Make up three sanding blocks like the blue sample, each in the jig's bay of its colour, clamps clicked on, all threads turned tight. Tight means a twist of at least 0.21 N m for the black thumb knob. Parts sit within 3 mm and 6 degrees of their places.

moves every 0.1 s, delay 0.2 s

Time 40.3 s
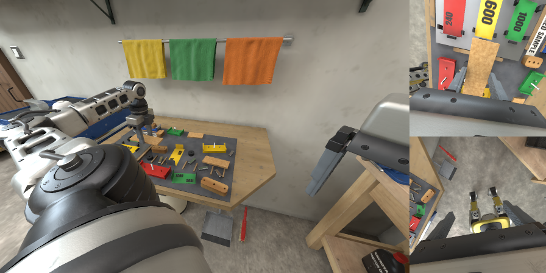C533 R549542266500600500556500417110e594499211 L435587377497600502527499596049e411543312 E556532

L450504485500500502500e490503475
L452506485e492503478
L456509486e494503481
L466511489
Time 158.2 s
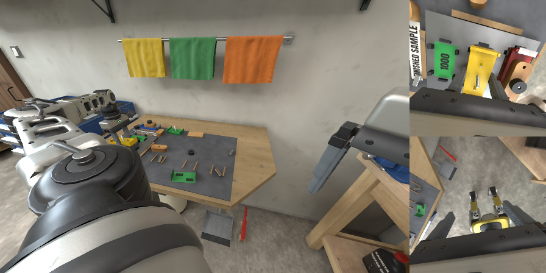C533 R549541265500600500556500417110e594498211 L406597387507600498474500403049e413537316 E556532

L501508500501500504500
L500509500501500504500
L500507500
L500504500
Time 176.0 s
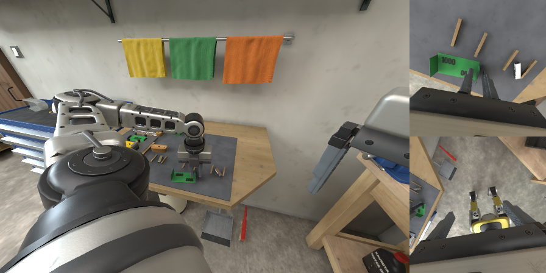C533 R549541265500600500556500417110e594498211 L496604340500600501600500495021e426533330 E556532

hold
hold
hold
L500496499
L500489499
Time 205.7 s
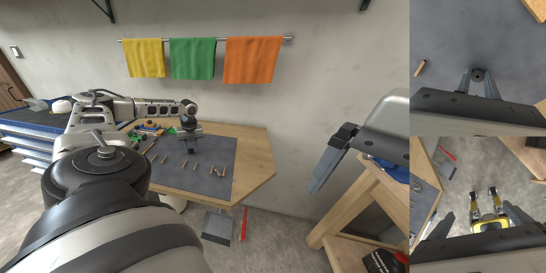C533 R549541265500600500556500417110e594498211 L487603378501600500596499527028e431534334 E556532

L462482504499469500500e479497483
L453483505499462500500e478495479
L450485505500459500500e479495479
L449487505500459501500
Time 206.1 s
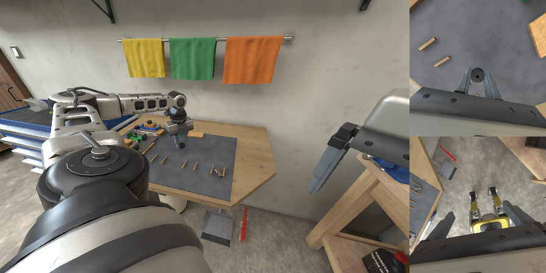C533 R549541265500600500556500417110e594498211 L472595379501600500576499566028e422532327 E556532

L450488505500459500500
L449489506500458500500
L449490506500458501500
L449491505500458501500
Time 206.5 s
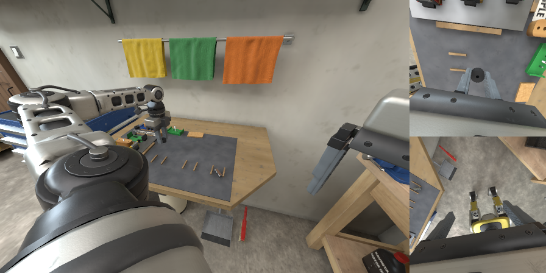C533 R549541265500600500556500417110e594498211 L453590381501600500530499595028e416530320 E556532

L448491505500458500500
L448492506500457500500e495500492
L449494506500457501500
L452497505500461501500
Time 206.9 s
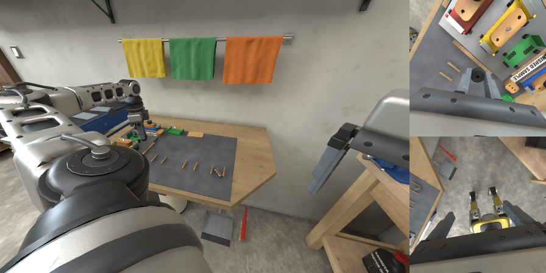C533 R549541265500600500556500417110e594499211 L427586384501600500459500591028e412528313 E556532

L458499504500466501500
L468503503500473501500
L479506503500482500500
L489507502500491500500
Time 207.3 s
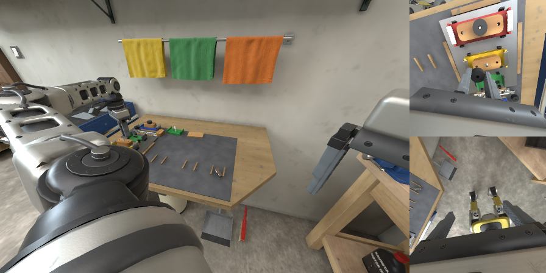C533 R549541265500600500556500417110e594499211 L409586386500600500419500558028e412528314 E556532

L496505501
L500503500
L500502500501500500500
hold
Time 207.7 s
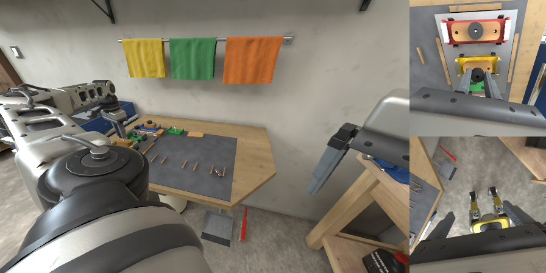C533 R549541265500600500556500417110e594499211 L406588386500600500414500552028e413529315 E556532

L500500500500500500500
hold
hold
L500501500
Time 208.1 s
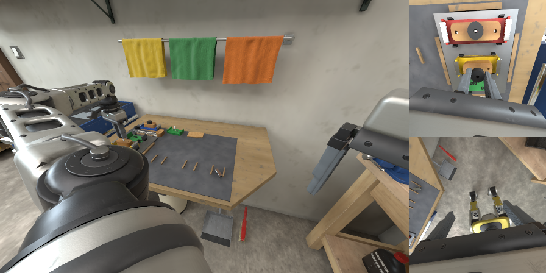C533 R549541265500600500556500417110e594499211 L406588386500600500414500551028e413529314 E556532

L499504500
L499505501500499500500
L500506501
L500506500
L500506500
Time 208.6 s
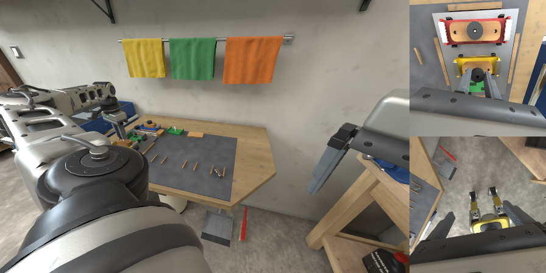C533 R549541265500600500556500417110e594499211 L406590387500600500414500551028e413529315 E556532

L500505500
L500505500
hold
L500501500
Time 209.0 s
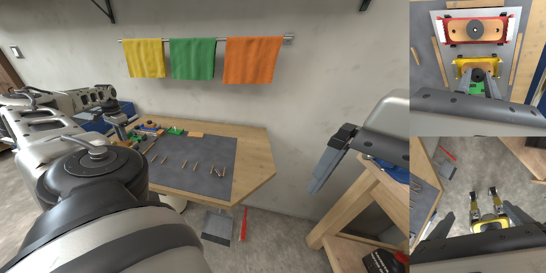C533 R549541265500600500556500417110e594499211 L406592387500600500414500551028e413530315 E556532

hold
hold
L500501500500524500500
L500501500500547500500
L500501500500555500500
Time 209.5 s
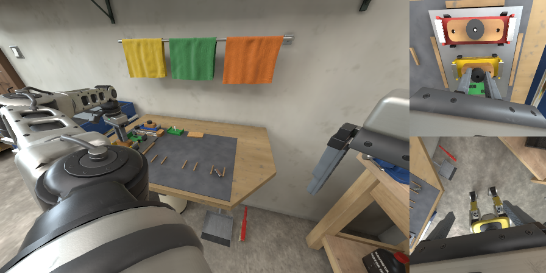C533 R549541265500600500556500417110e594499211 L406593387500600500416499554028e413530315 E556532

L500501500500553500500
L500501500500540500500
L500501500500526500500
L500501500500520500500
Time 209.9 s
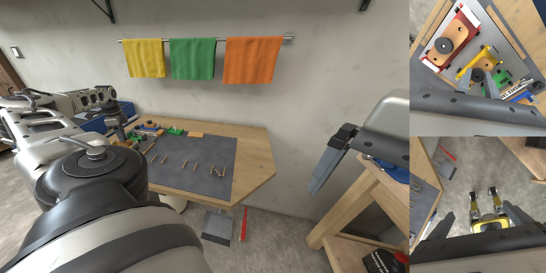C533 R549541265500600500556500417110e594499211 L405593387500600501483499599028e413531315 E556532

L500501499499518500500
L500501499499518500500
L500501500500521500500
L500501500500534500500
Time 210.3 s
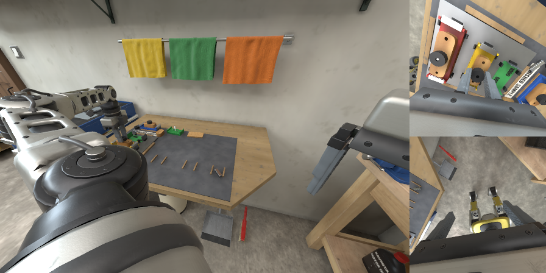C533 R549541265500600500556500417110e594499211 L405593387500600501508499600028e413531315 E556532

L500501500500547500500
L500501500500554500500
L500501499500556500500
L500501499500556501500
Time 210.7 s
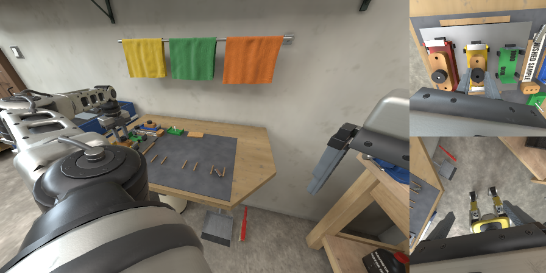C533 R549541265500600500556500417110e594499211 L406593387500600501561499580028e412531315 E556532

L500501499500555501500
L500501500499555500500
L500501500499556500500
L500501500500556501500
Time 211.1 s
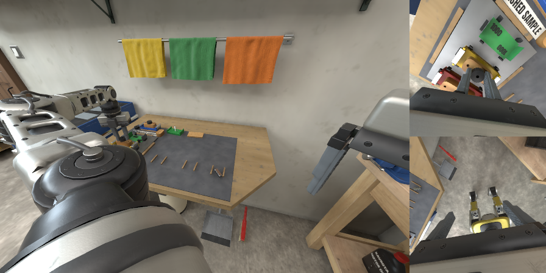C533 R549541265500600500556500417110e594499211 L406593387501600500600499498028e412532315 E556532

L499501499500556501500
L499501500500556500500e500505500
L499501500500555500500
L499501500500555501500
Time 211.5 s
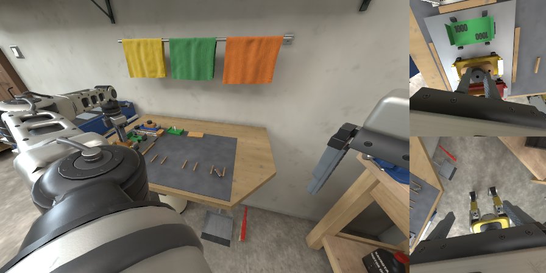C533 R549541265500600500556500417110e594498211 L406592387501600500565500424028e412533315 E556532

L499501500500556500500
L499501500500556500500
L499501500501556500500
L500501500501555500500
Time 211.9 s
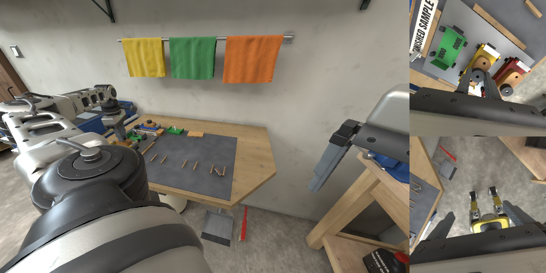C533 R549540265500600500556500417110e594498211 L406592387500600500488500401028e412533315 E556532

L500501501500555500500
L500501501500556500500
L500501501500552500500
L500501500500533500500
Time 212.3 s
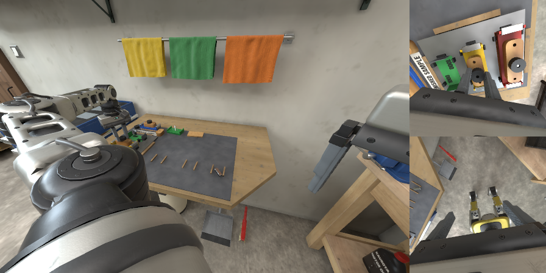C533 R549540265500600500556500417110e594498211 L405592387500600500419500442028e412533315 E556532

hold
hold
hold
L500501501500500500510
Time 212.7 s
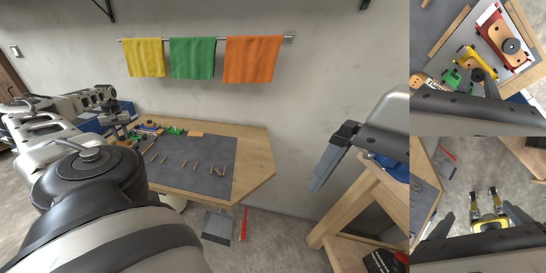C533 R549540265500600500556500417110e594498211 L405592386499600500405499468028e412533315 E556532

hold
hold
hold
L500499499500487500500
L500499500500465500500
